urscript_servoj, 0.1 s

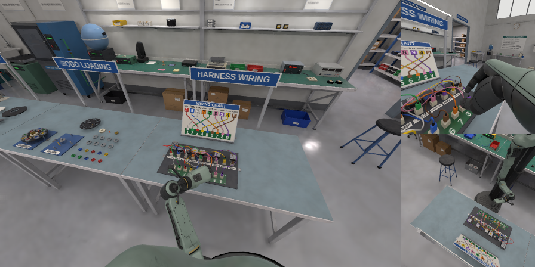R joints -72 1 110 -65 -86 101, 429 379 953, 59 30 -75, 76 -53 38, 6, tips 20 38 148, 21 75 150, 8 52 89, -13 48 79. Torso joints 673. Base. Head 46 42. Camera 88 60 1660, 52 53 -67, 72 -70 0
servoj([-1.2586, 0.0181, 1.9175, -1.1367, -1.5051, 1.7619])
rq_move(241)
set_thumb([0.020, 0.038, 0.148])
set_index([0.021, 0.075, 0.150])
set_middle([0.008, 0.052, 0.089])
set_ring([-0.013, 0.048, 0.079])
set_torso([0.673])
set_base([0.000, 0.000, 0.0000])
set_head([0.7978, 0.7332])

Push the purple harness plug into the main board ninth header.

servoj([-1.0977, 0.0958, 1.9134, -0.9755, -1.6425, 1.8051])
set_thumb([0.020, 0.039, 0.148])
set_ring([-0.014, 0.049, 0.079])
set_base([0.000, 0.000, 0.0002])
set_head([0.7950, 0.7332])
